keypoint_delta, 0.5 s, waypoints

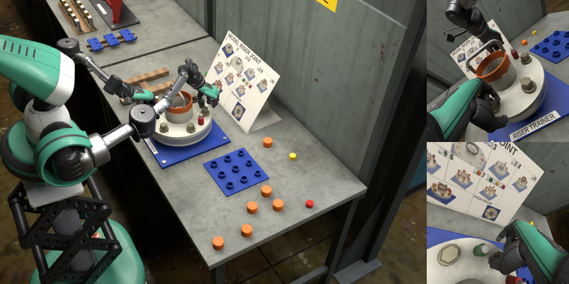R -31 1262 1517, -13 99 -1, 98 13 17, 23, tips 15 20 124, 15 74 125, 7 43 70, -10 40 60, -22 40 54. L -272 1258 1461, 13 99 0, -87 12 -48, 22, tips 15 -19 124, 16 -68 124, 6 -43 74, -10 -40 66, -21 -39 60. Base. Camera 2220, 0 70 72, 100 1 0

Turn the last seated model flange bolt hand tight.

R508501457495500499503501500t500499500i500501500m499501504r500500506l501499504 L482500538496501498504500502t500500500i500494501m500500500r500500500l500500500
